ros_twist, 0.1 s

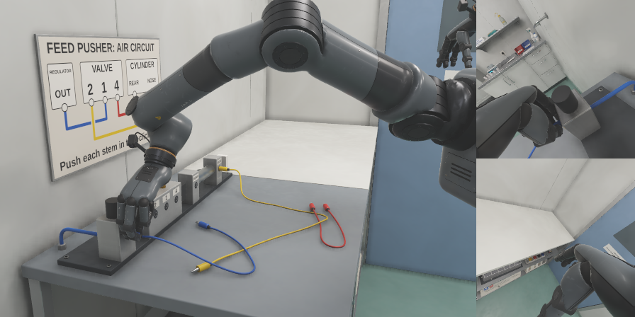R 534 -154 379, 0 0 -100, 100 0 0, 96, tips 17 -13 122, 29 106 124, 6 107 125, -18 107 121. L 163 743 73, 3 8 -100, 90 -44 -1, 6, tips 15 -36 123, 25 -59 125, 6 -58 124, -14 -43 56. Base. Camera -625 645 430, 96 -13 -26, -14 -99 0

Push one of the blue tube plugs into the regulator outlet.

right_twist: {linear: {x: 0.001, y: 0.006, z: 0.002}, angular: {x: 0.00, y: 0.00, z: 0.00}}
right_gripper: {position: 0.096}
right_thumb: {thumb_x: 0.000, thumb_y: 0.000, thumb_z: 0.000}
right_index: {index_x: 0.000, index_y: 0.000, index_z: 0.000}
right_middle: {middle_x: 0.000, middle_y: 0.000, middle_z: 0.000}
right_ring: {ring_x: 0.000, ring_y: 0.000, ring_z: 0.000}
left_twist: {linear: {x: -0.026, y: -0.024, z: -0.001}, angular: {x: -0.15, y: 0.05, z: -0.02}}
left_gripper: {position: 0.000}
left_thumb: {thumb_x: 0.000, thumb_y: 0.000, thumb_z: 0.000}
left_index: {index_x: 0.000, index_y: 0.000, index_z: 0.000}
left_middle: {middle_x: 0.000, middle_y: 0.000, middle_z: 0.000}
left_ring: {ring_x: 0.000, ring_y: 0.000, ring_z: 0.000}
cmd_vel: {linear: {x: 0.000, y: 0.000}, angular: {z: 0.00}}
